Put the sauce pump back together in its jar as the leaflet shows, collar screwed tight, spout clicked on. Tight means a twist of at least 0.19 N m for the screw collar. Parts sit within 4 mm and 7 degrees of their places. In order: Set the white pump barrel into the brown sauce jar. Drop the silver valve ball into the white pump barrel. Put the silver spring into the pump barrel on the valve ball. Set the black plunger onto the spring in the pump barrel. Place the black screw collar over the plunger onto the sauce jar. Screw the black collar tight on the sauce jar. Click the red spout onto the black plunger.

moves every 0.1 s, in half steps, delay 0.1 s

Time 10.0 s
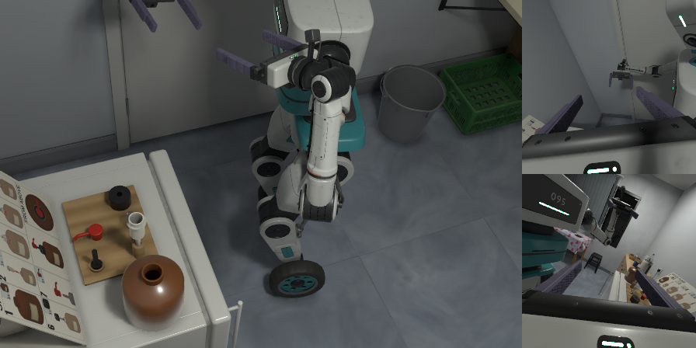C552 R474811608550507414418471450128e501832703 L514765546435529570575512565128e563817477

hold
B505500505
B517500517
B533501531
B546502542
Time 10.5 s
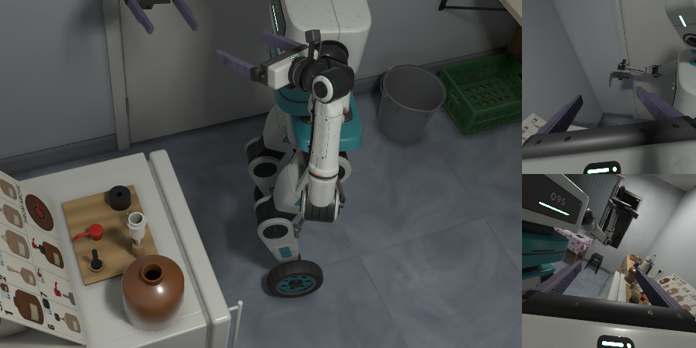C552 R470811604553507415420470448128e496832701 L513764544432529568573512567128e563817476

R495502497 L495502497 B551502547
B548502546
B539501537
B525501523
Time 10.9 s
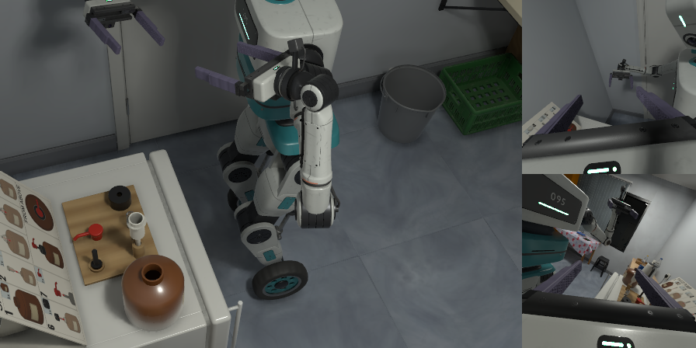C552 R451811585564507424428471437128e464832685 L500765531424529558563512577128e561817472

B509500509
R505498503
L505498503
hold
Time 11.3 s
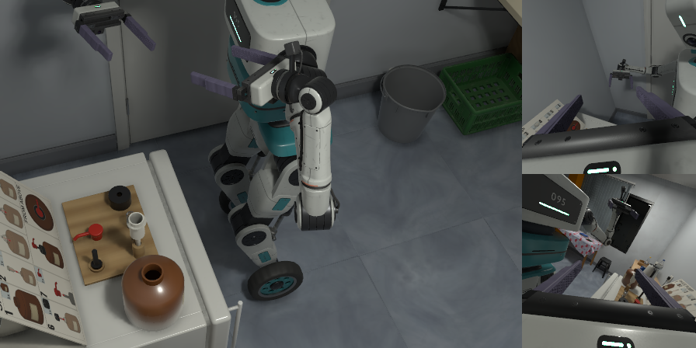C552 R448811582566507425430470435128e454832680 L499765529422529556561512578128e560817470

hold
hold
hold
hold
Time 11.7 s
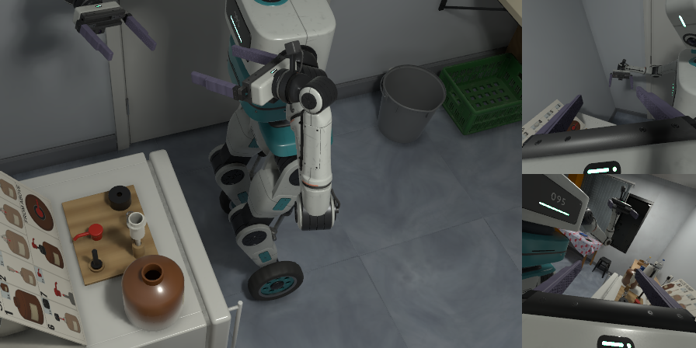C552 R448811582566507425430470435128e455832680 L499765529422529556561512578128e560817471

L497500500
L494502499500500497500
L490502498502498496500e496496498
L483504496503498495500e489494499
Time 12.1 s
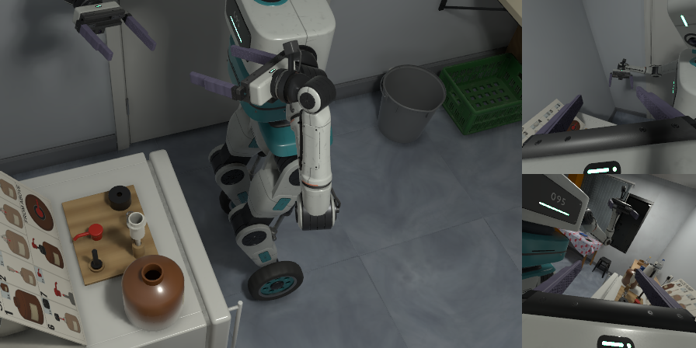C552 R448811582566507425430470435128e455832680 L498765529423530556561511578128e561816470

L479506494504498492500e490492498
L475508495502496490500e492488496
L471508493501494489500e492488494
L466512489503494487500e486484496
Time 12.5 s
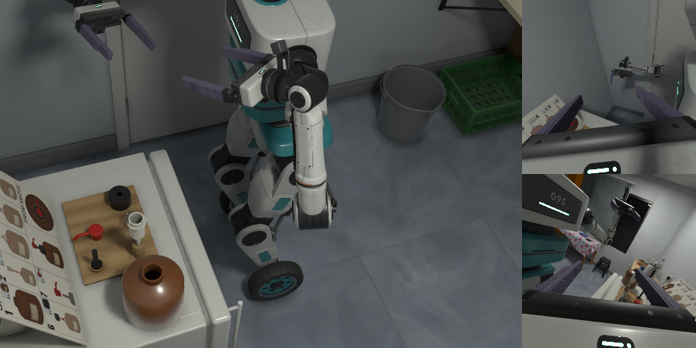C552 R448811582566507425430470435128e455832680 L493766528423534555560506580128e559815470

L460516489503492485500e488484495
L457518489504490483500e491482495
L456522484503488482500e488482495
L454526481502486480500e488478495
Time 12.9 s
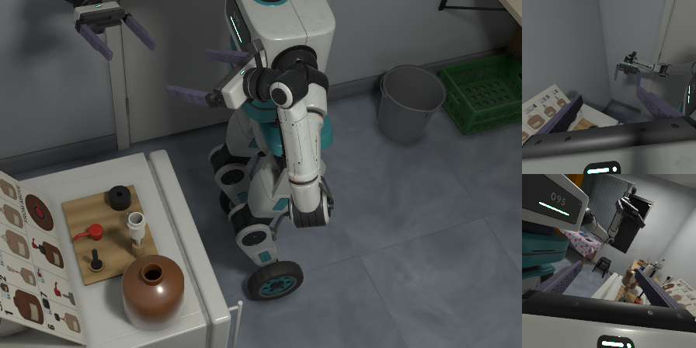C552 R448811582566507425430470435128e455832680 L484770525425542551555496584128e556811469

L451530481502486480500e486478496
L450534477501484479500e491478495
L452540472499480480500e492478496
L453544468498478478500e496478495
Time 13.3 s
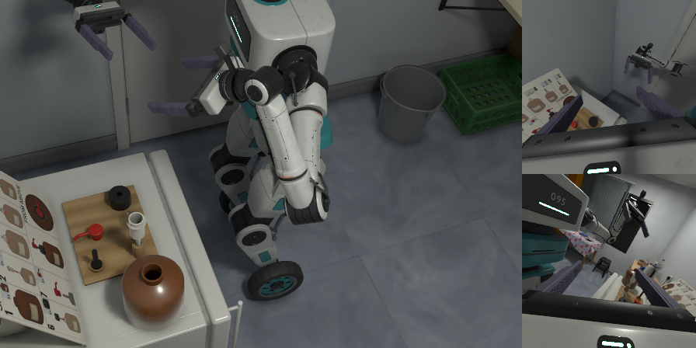C552 R448811582566507425430470435128e455832680 L473777520427553543543487589128e554806467

L455548464498478478500e495478497
L457550457498476478500e497480497
L462552454496474480500e500480497
L467552450496474480500e503476497
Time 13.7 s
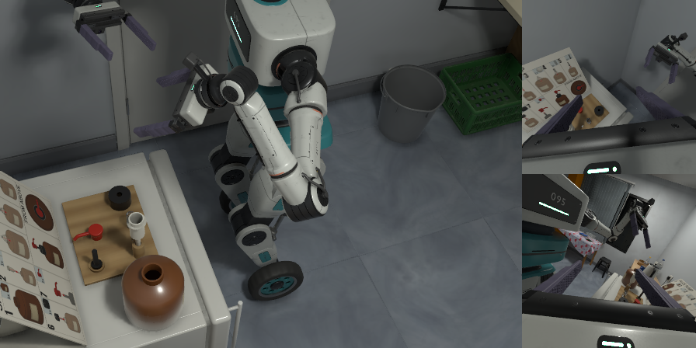C552 R448811582566507425430471435128e455832680 L464788512431566530525483595128e552801467

L472554448495474481500e502478499
L477554444493474482500e506482498
L483554441493474482500e504478499
L490550441493474482500e506482498
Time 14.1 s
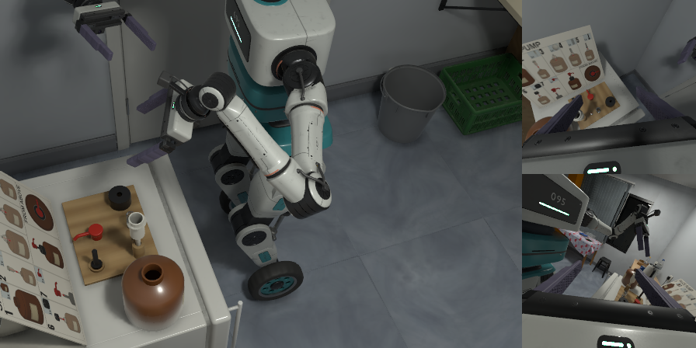C552 R448811582566507425430471435128e455832680 L458800500437577514503485599128e553797466

L496548441493474485500e504484499
L499546442491476486500e506488498
L501542445493478488500e504490499
L503538451494480489500e506490498
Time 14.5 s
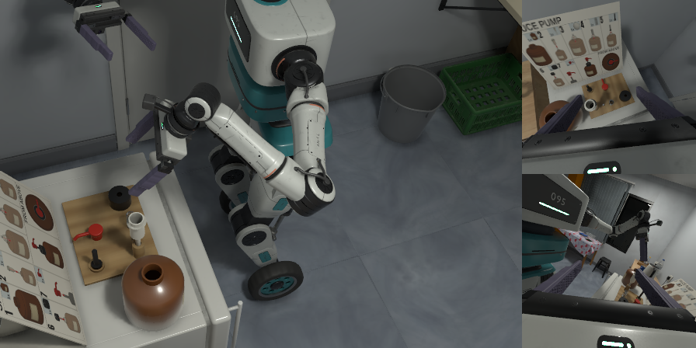C552 R448811582566507425430471435128e455832680 L457810487445584498483491598128e554793466

Re498498501 L506534454494482489500e506490501
L507530458494484492500e506494501
L509524464495486494500e504496502
Re500500500 L507520471495488494500e503494500
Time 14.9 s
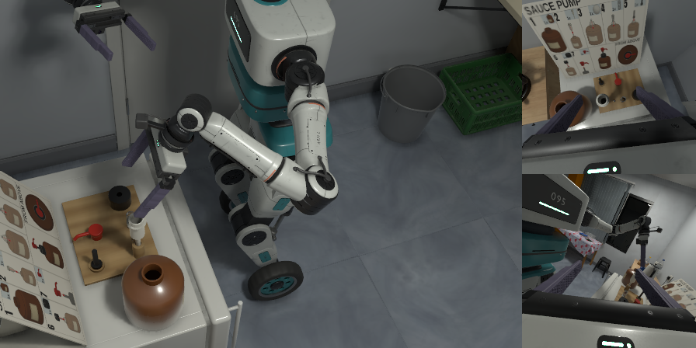C552 R448811582566507425430471435128e455832680 L458818477452587488470497595128e555792466

L505514478496492495500e503494500
L504508486497494497500
L502504493
L502504499
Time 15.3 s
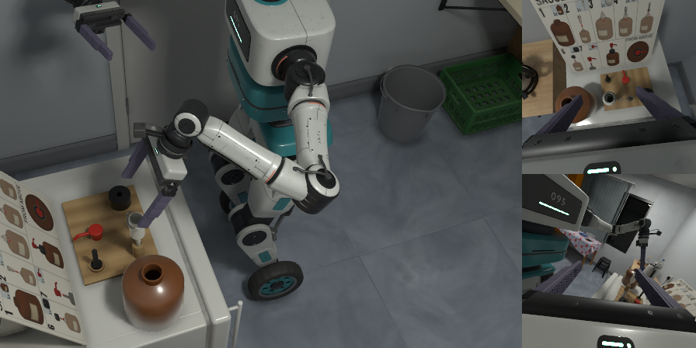C552 R448811582566507425430471435128e455832680 L460820473456588483464500593128e556791466

hold
hold
L499508498500500503460
L499518498498500507460
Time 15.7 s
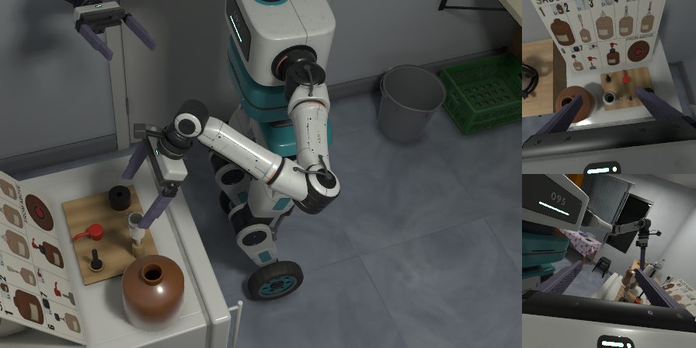C552 R448811582566507425430470435128e455832680 L459821473456588483464500593128e556791466

L497536497496500514460
L496548495492500519500
L496552495494500518460
L495546497496500514460
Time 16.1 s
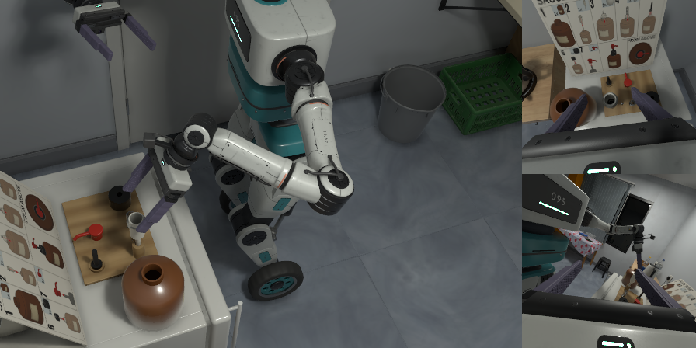C552 R448811582566507425430470435128e455832680 L459829472447582479464500593094e564792467

L496536498498500510469
L496524498
L496512498
L497508500
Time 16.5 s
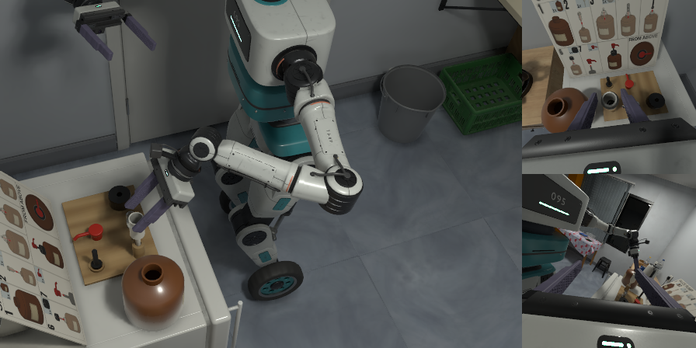C552 R448811582566507425430470435128e455832680 L458836471442579478464499593056e569792468

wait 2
L500498500500500500475
hold
L500500500
hold
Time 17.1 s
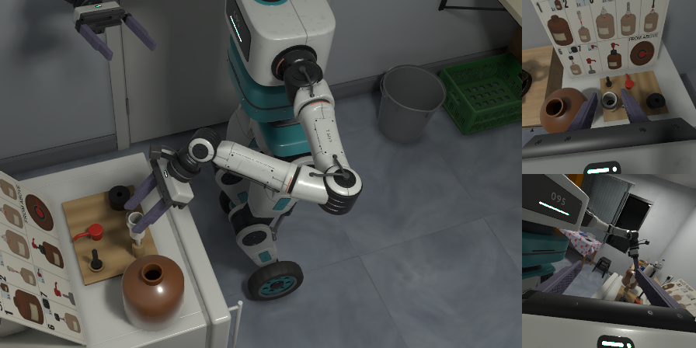C552 R448811582566507425430471435128e455832680 L458837471442579478464499593056e569792468

hold
hold
L500502500500500500496
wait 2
L500492500
L500480500
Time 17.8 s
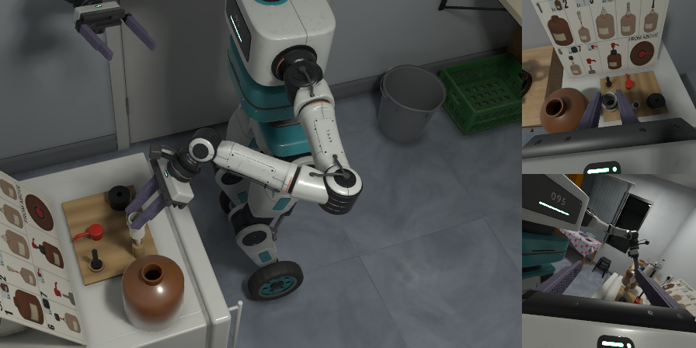C552 R448811582566507425430470435128e455832680 L458837471442579478464499593034e569792468

L499458498
L499442498
L500430500
L504426499
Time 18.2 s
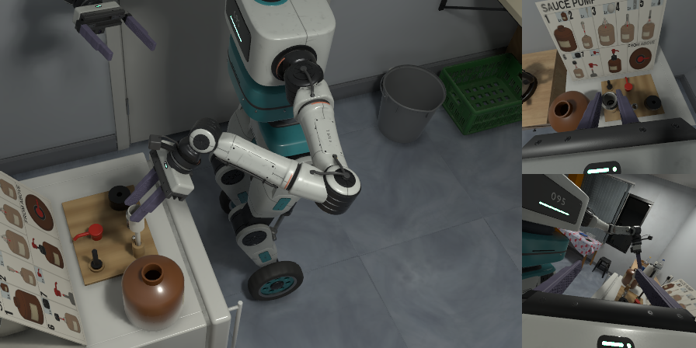C552 R448811582566507425430471435128e455832680 L458827471442579478464499593034e568792467

L516426497500494500500
L529428494500488500500
L543428493498484501500
L553430492500480500500
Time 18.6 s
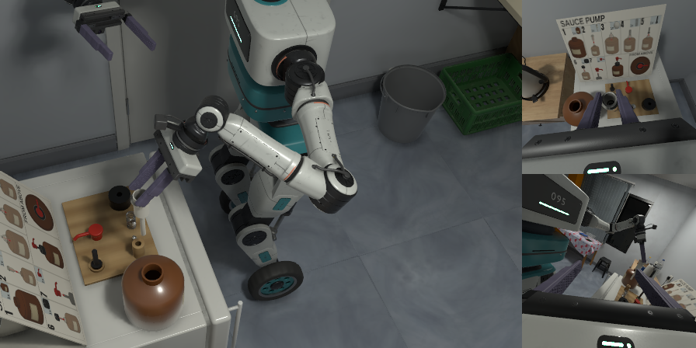C552 R448811582566507425430471435128e455832680 L462811470443578475459499591034e565790467

L556432490499476498500
L554438490499478498500
L543452493500482500500
L532470495500488500500
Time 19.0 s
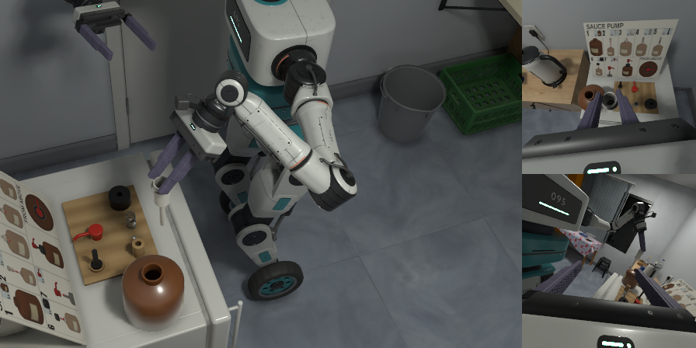C552 R448811582566507425430471435128e455832680 L474796469448578466445500583034e565788467

L517486496
L507494499500498500500
L502498499500498500500
L500500500
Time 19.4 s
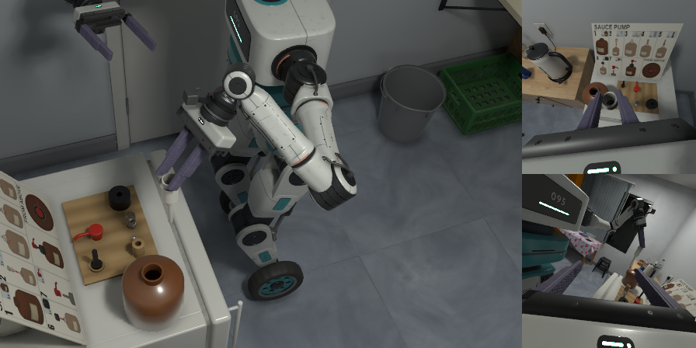C552 R448811582566507425430471435128e455832680 L478793468450578464441500581034e565788467

hold
hold
hold
L497502490
L494502474
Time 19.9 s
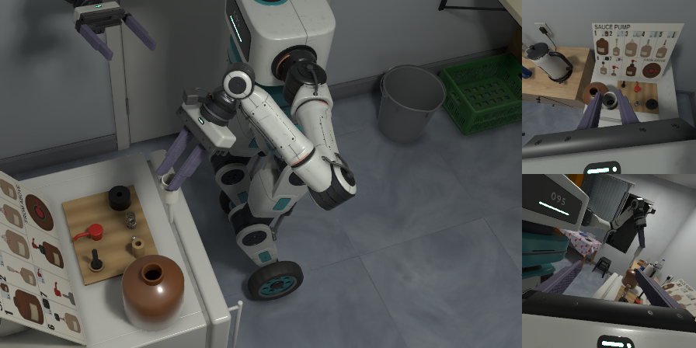C552 R448811582566507425430470435128e455832680 L478793468450578463441500581034e564788467

L488504450
L481506430
L478508417500500500500
L479510411
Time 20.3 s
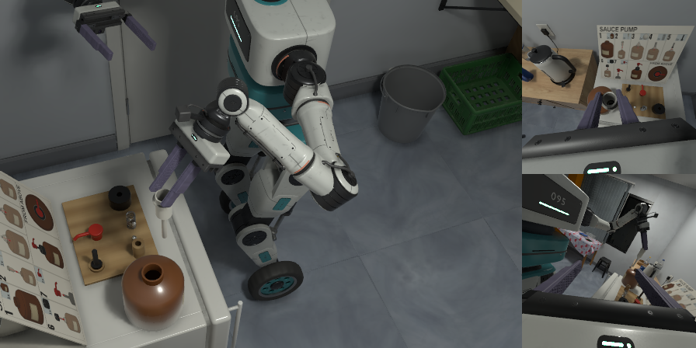C552 R448811582566507425430470435128e455832680 L474795456450579464441500581034e565788467

L480518418499500498500
L483530431
L489546455
L495562478
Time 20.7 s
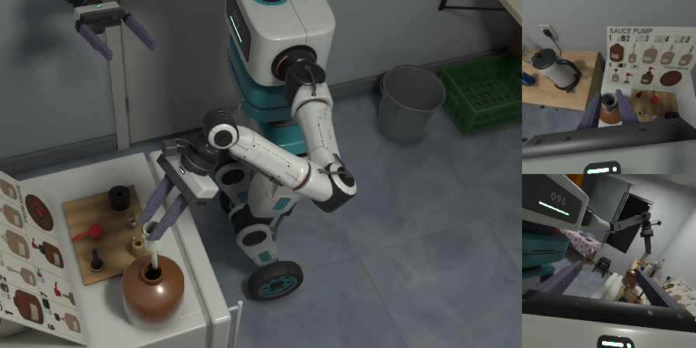C552 R448811582566507425430471435128e455832680 L470800439451579464441500581034e565789467

L499570493
L500574500
L500572500
L500566500
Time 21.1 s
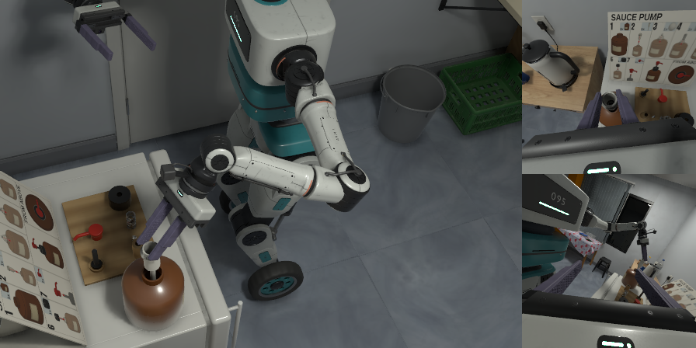C552 R448811582566507425430471435128e455832680 L470816438451579464441501581034e572790468

L501560502
L501554502
L501550502
L500544500e507506499
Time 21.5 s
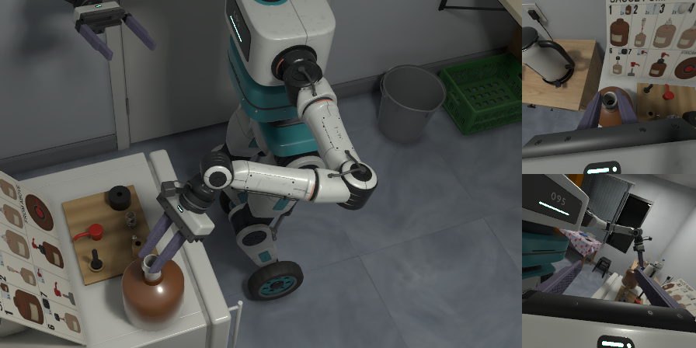C552 R448811582566507425430470435128e455832680 L470829438451579464441500581034e577790470

L500532500
L498520501
L500512500
hold
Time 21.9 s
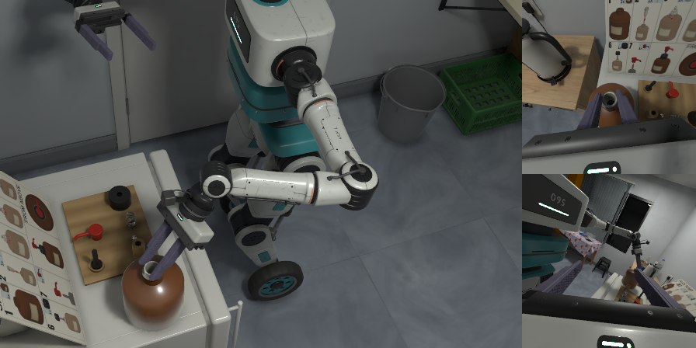C552 R448811582566507425430470435128e455832680 L470835438451579464441500581034e578790470

hold
hold
L500500500500500500517
hold
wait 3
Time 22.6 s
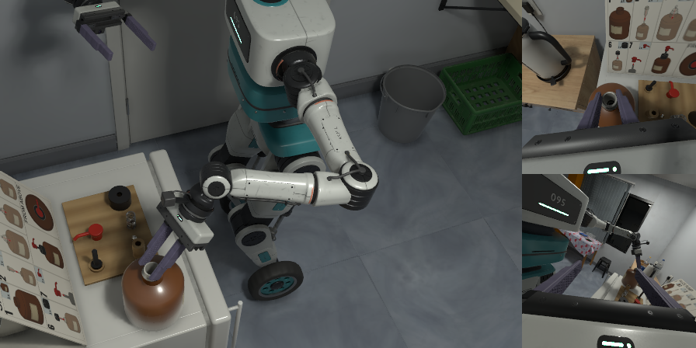C552 R448811582566507425430471435128e455832680 L470835438451579464441500581034e578790470

hold
L504496505
L506488511502502499500
L509480521499506496500
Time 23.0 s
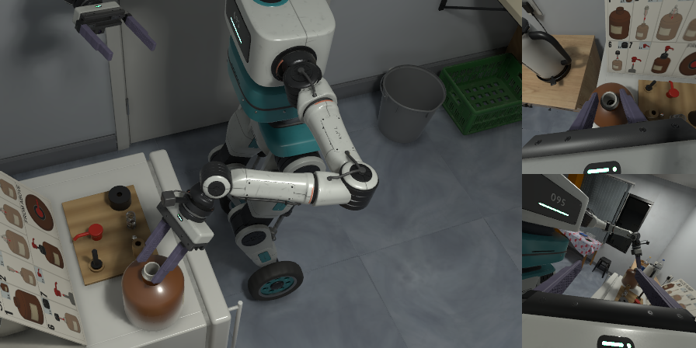C552 R448811582566507425430471435128e455832680 L470835438451579464441500581051e578790470

L510476538499514493500
L507480549500522487500
L498488554500528484500
L488502554499532483500
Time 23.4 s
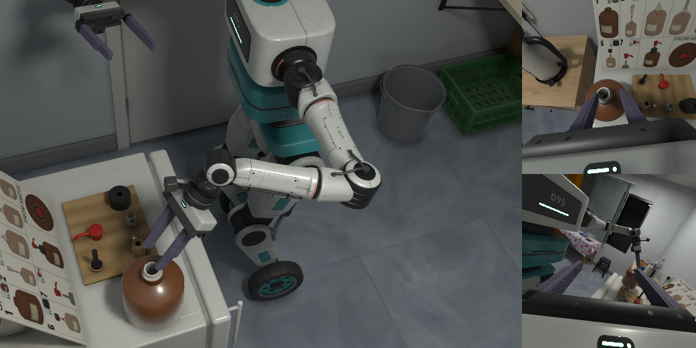C552 R448811582566507425430470435128e455832680 L472830445452582468450504586051e578790470

L483510552499534483500
L482518551500534482500
L478524549500534482500e456506490
L478528546499534483483e453504490
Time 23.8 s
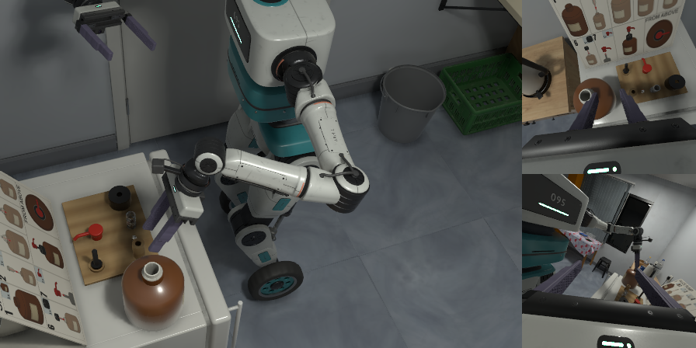C552 R448811582566507425430470435128e455832680 L469832457457588479474509596051e571792468

Re500498503 L479530543499532483500e454504494
L479532541499532483500e451506494
L478534539499534483500
L481538536500534482500
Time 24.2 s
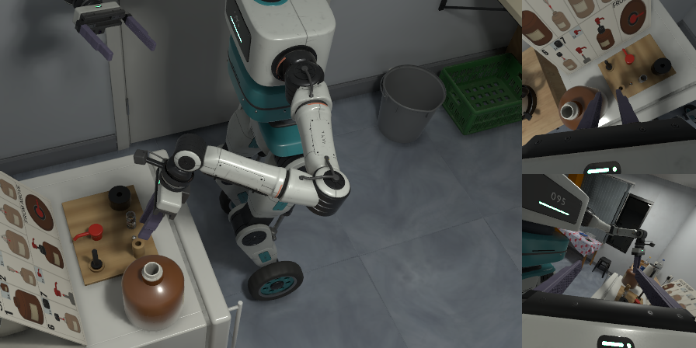C552 R448811582566507425430470435128e455832681 L464838467465593489500512599034e561793466

L481538534500532482500
L480540532499532483500
L481544531499532483500
L484544528499534483500
